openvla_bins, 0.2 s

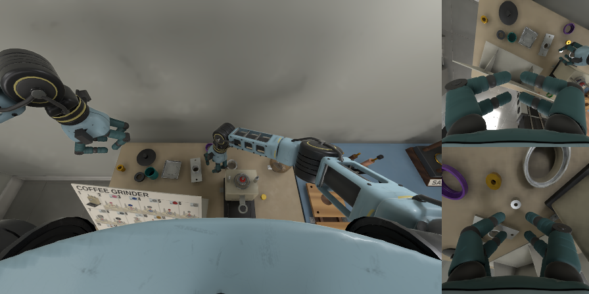R -32 85 767, -21 60 78, 61 70 -37, 31, tips 19 -23 131, 19 24 131, -19 23 131, -19 -23 131. L -298 -4 451, 0 47 88, 94 -30 16, 11, tips 19 14 109, 19 -13 109, -19 -13 109, -19 13 109. Base. Head 0 62. Camera 1524, 0 -47 -88

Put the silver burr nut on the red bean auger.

128 129 129 128 128 128 70 128 128 128 128 128 128 128 128 128 128 128 128 128 128 128 128 128 128 25 128 128 128 128 128 128 128 128 128 128 128 128 128 128 128 128 128
